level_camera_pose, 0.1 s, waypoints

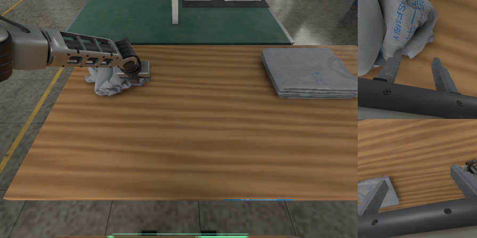R 123 18 273, 0 100 0, -100 0 0, 110. L -156 471 529, 0 87 50, 100 0 1, 53. Base. Head 0 55. Camera 519, 0 82 57, 100 0 0
R531504318500600500400500500110 L461618382500587550600500501053 B500500500 E500500

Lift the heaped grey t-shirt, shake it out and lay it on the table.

R531505318 L461620384500587549600500501053 E500501
